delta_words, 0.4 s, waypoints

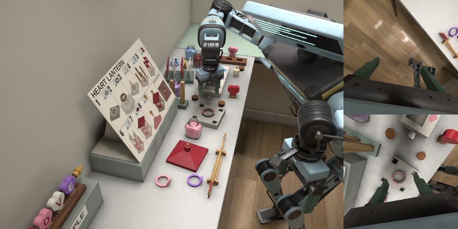R 140 770 1139, 1 100 1, 93 -1 37, 67. L 282 621 493, 0 100 0, -22 0 97, 110. Base. Camera 889, -2 61 79, 100 3 0

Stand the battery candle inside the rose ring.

R right 36 up 4 away 144 ccw 5 L away 1 tipaway 0 B500500500
